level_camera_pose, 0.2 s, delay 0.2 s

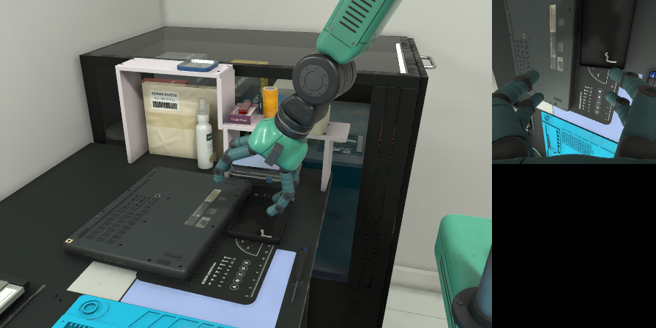R 5 372 669, -42 87 26, 85 48 -20, 92, tips 18 -54 146, 18 54 147, -18 54 147, -18 -54 147. Camera 1280, 0 44 90, 100 0 0
R501593417458587526585548480092t500500500i500500500m500500500r500500500

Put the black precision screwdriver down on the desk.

done
